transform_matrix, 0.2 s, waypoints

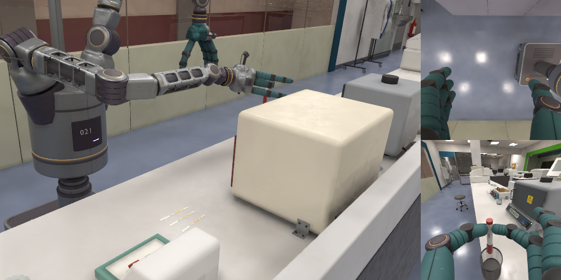R 662 678 240, 26 95 -19, 96 -27 0, 8, tips 0 -22 208, 37 124 232, 0 14 211, -37 125 232. L 178 706 232, 0 0 -100, 0 -100 0, 202, tips 0 120 232, 37 -117 234, 0 -117 234, -37 -117 234. Camera 1621 -886 675, -59 71 -38, 76 65 5
right matrix: 0.054 0.964 0.260 0.662 0.179 -0.265 0.948 0.678 0.982 -0.004 -0.186 0.240; gripper: 0.008; thumb: 0.000 -0.022 0.208; index: 0.037 0.124 0.232; middle: 0.000 0.014 0.211; ring: -0.037 0.125 0.232
left matrix: 1.000 -0.001 -0.002 0.178 -0.001 -1.000 -0.002 0.706 -0.002 0.002 -1.000 0.232; gripper: 0.202; thumb: 0.000 0.120 0.232; index: 0.037 -0.117 0.234; middle: 0.000 -0.117 0.234; ring: -0.037 -0.117 0.234

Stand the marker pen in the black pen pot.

right matrix: 0.070 0.964 0.257 0.664 0.179 -0.265 0.947 0.677 0.981 -0.020 -0.191 0.228; gripper: 0.000; thumb: 0.000 -0.011 0.202; index: 0.037 0.125 0.232; middle: 0.000 -0.004 0.200
left matrix: 1.000 -0.001 -0.002 0.178 -0.001 -1.000 -0.001 0.706 -0.002 0.001 -1.000 0.232
